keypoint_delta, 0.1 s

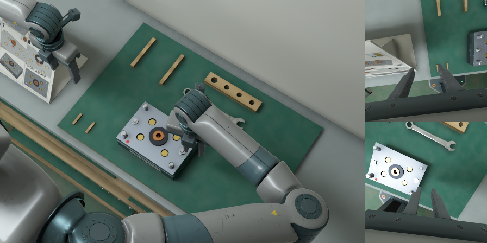R -7 1502 581, 0 100 1, 94 0 -33, 30. L -368 1483 809, -1 100 0, 82 0 -57, 68. Base. Camera 1658, -2 92 40, 100 3 0

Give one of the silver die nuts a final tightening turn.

R531466478501500499501500499 L500500500500500500500500500 B500500500
